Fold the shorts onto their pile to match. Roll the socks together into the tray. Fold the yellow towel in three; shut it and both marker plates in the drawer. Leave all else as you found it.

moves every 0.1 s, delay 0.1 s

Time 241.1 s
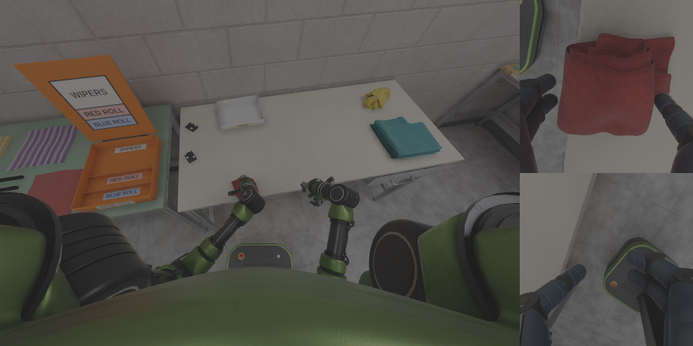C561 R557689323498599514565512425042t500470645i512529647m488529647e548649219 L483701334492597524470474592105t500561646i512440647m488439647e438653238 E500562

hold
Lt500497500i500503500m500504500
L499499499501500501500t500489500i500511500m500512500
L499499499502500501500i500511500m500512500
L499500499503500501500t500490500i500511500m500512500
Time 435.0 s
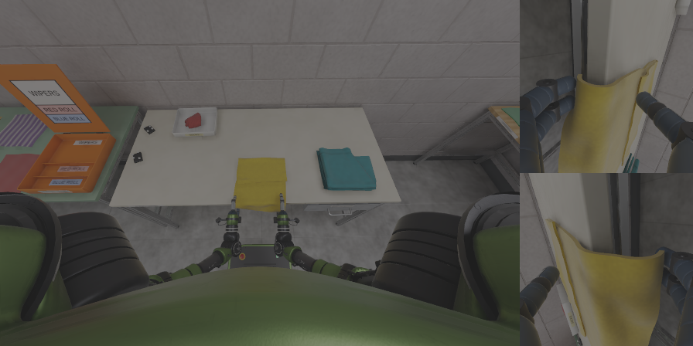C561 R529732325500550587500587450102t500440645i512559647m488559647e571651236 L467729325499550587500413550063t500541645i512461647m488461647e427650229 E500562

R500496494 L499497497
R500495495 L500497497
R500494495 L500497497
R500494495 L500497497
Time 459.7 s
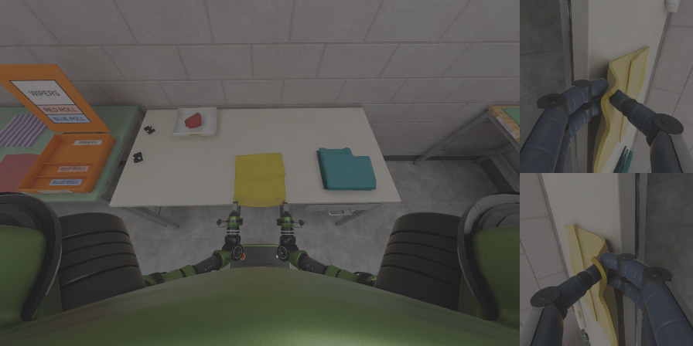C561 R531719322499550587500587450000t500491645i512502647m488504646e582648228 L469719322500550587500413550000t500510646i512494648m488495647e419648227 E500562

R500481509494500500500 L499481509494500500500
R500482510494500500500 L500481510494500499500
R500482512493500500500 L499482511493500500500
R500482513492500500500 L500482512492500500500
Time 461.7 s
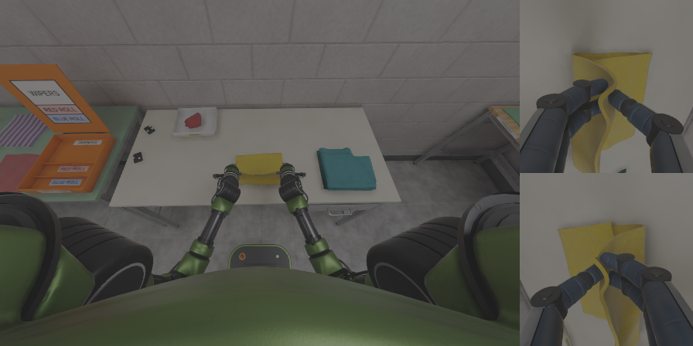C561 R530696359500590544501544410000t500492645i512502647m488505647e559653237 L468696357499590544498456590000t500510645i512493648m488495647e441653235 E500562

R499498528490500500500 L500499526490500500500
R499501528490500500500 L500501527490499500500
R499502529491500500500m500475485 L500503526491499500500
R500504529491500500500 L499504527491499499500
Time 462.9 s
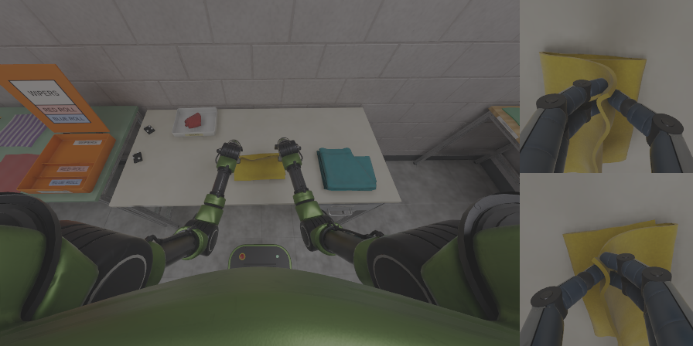C561 R529703386500599514501514401000t500492645i512502647m488505647e549648276 L468703383499599514496486599000t500509645i512493648m488495647e451649272 E500562

R499514517496500500500 L500514516495500500500
R500514516496500500500 L500514515496500500500
R500515515496500500500 L500515514496500499500
R500514515496500500500 L500515513496499499500
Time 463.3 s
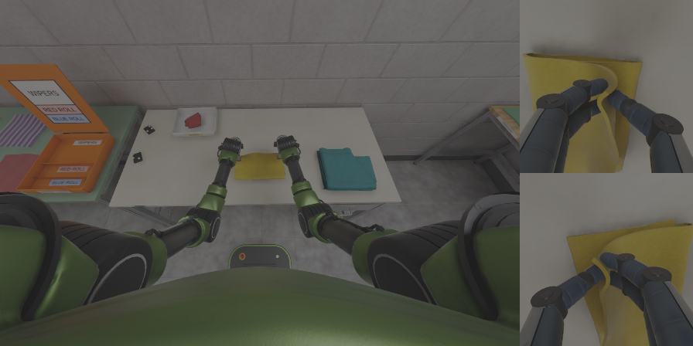C561 R529709392500600508501508400000t500492645i512502647m488505647e547644286 L468709388500600508496492600000t500509645i512493648m488495647e452646281 E500562

R500514514496500500500 L500514513496499500500
R500514513497500500500 L500513512497500500500
R500514512497500500500 L500513512498500500500
R500514511 L500514511498500500500
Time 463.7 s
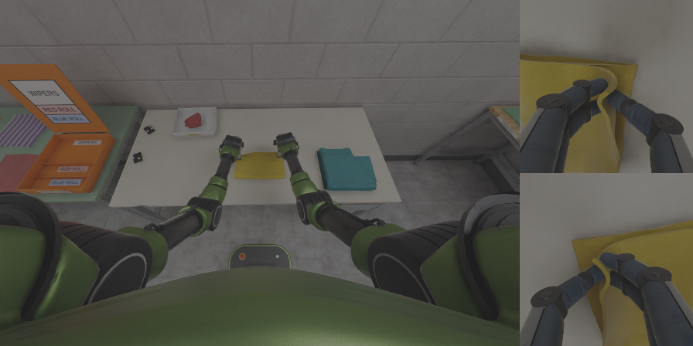C561 R529715397501600503501503400000t500493645i512502647m488505647e546639295 L468714393500600503495497600000t500509645i512493648m488495647e453642289 E500562

R500513511498500500500 L500514510497500500500
R500513510498500500500 L500513509
R500508507 L500509506
R500504502
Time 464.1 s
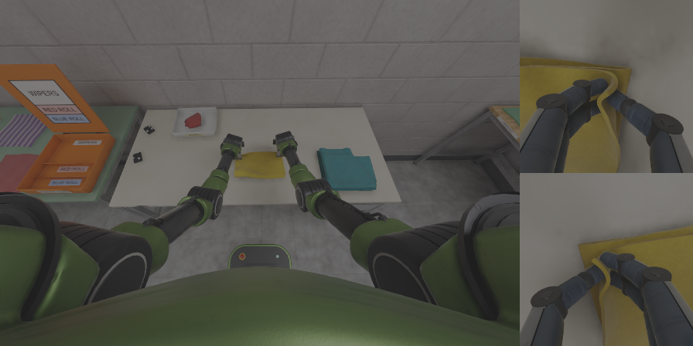C561 R529719401501600501501501400000t500493645i512502647m488505647e544634303 L468719396500600501495499600000t500509645i512493648m488495647e454638297 E500562

hold
hold
L500498498
hold
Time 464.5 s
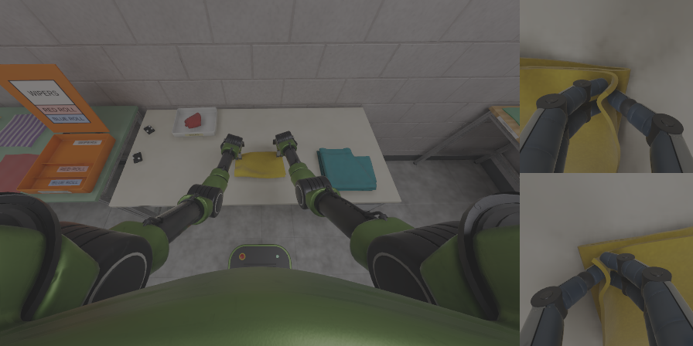C561 R529720401501600501501501400000t500493645i512502647m488505647e544633303 L468720397500600501495499600000t500509645i512493648m488495647e454638297 E500562

hold
hold
R500498498
hold
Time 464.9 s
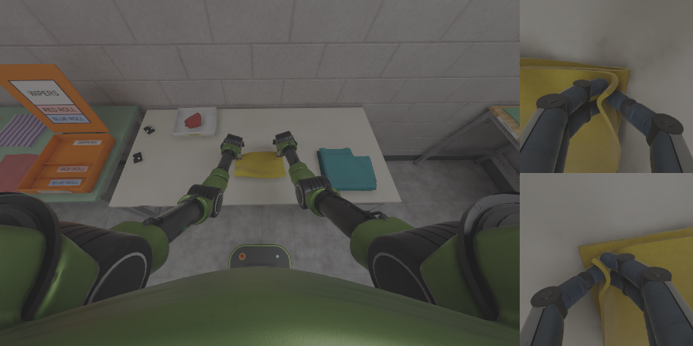C561 R529720401501600501501501400000t500493645i512502647m488505647e544633303 L468720397500600501495499600000t500509645i512493648m488495647e454638297 E500562

hold
L500499499499499500500
hold
hold
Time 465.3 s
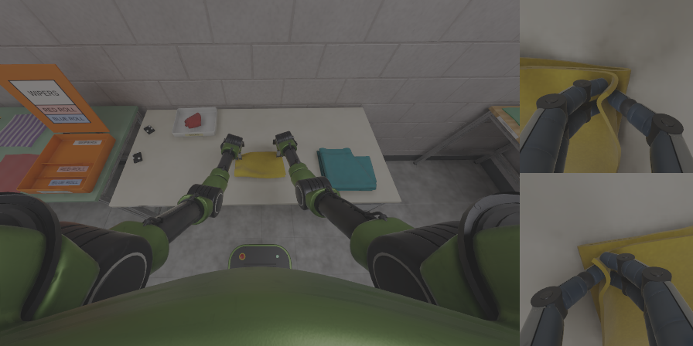C561 R529720401501600501501501400000t500493645i512502647m488505647e544634303 L468720397500600500494500600000t500509645i512493648m488495647e454637297 E500562

hold
hold
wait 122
L500499497
L500499495
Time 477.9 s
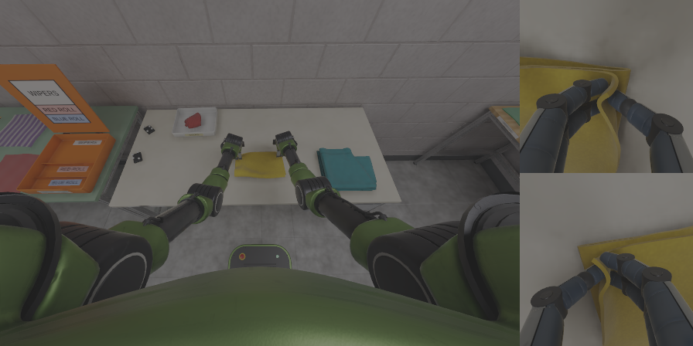C561 R529720401501600501501501400000t500493645i512502647m488505647e544634303 L467720397500600500494500600000t500509645i512493648m488495647e454637297 E500562

L500499494
L500499493
L500499492
L500499492
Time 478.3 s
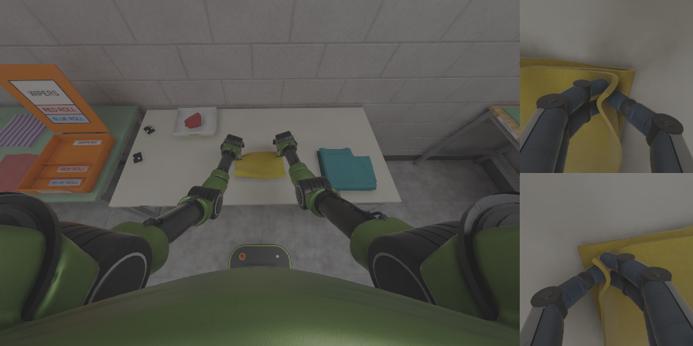C561 R529720401501600501501501400000t500493645i512502647m488505647e544634303 L467720394500600500494500600000t500509645i512493648m488495647e454639295 E500562

L500499493
L500499494
hold
hold
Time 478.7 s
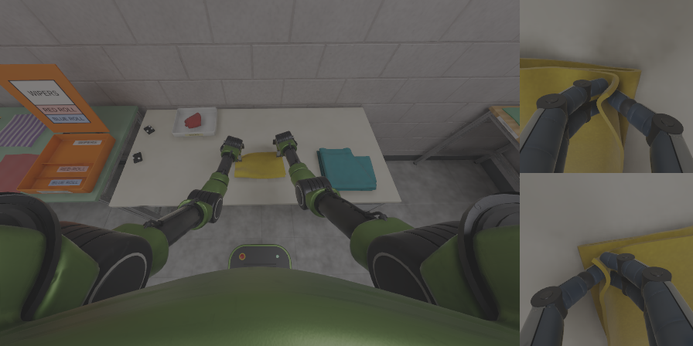C561 R529720401501600501501501400000t500493645i512502647m488505647e544634303 L468720393500600500494500600000t500509645i512493648m488495647e454640293 E500562

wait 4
L500498498
hold
hold
hold
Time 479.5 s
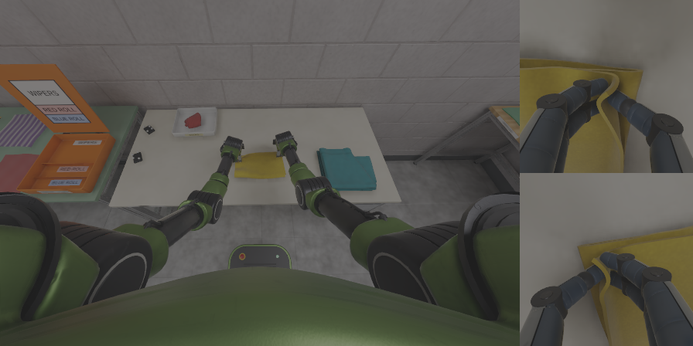C561 R529720401501600501501501400000t500493645i512502647m488505647e544634303 L468719392500600500494500600000t500509645i512493648m488495647e454640292 E500562

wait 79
L499500501
R500500499 L499500503
L499500504
R500500499 L500500504
R500500498 L500501504
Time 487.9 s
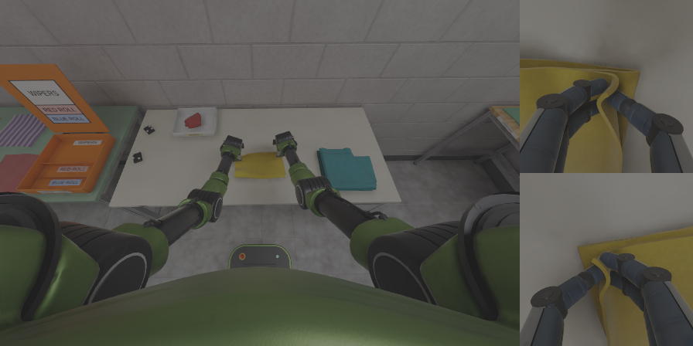C561 R529720401501600501501501400000t500493645i512502647m488505647e544633303 L467720394500600500494500600000t500509645i512493648m488495647e454639294 E500562

R500500498 L500500504
hold
L500499501
R500499499
